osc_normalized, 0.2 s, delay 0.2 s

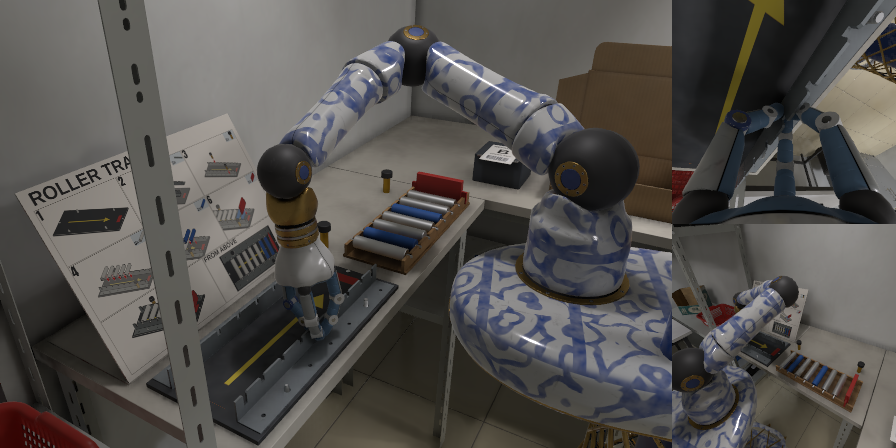R 417 142 31, -17 5 -98, -95 25 18, 0, tips 0 -8 146, 6 5 146, -5 5 146. Base. Camera 186 778 562, 26 -85 -46, -96 -29 -2

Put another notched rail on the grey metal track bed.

[0.000, 0.000, 0.000, 0.000, 0.000, 0.000, 0.60, 0.000, -0.083, 0.024, 0.085, 0.048, 0.030, -0.090, 0.051, 0.033, 0.000, 0.000, 0.000]
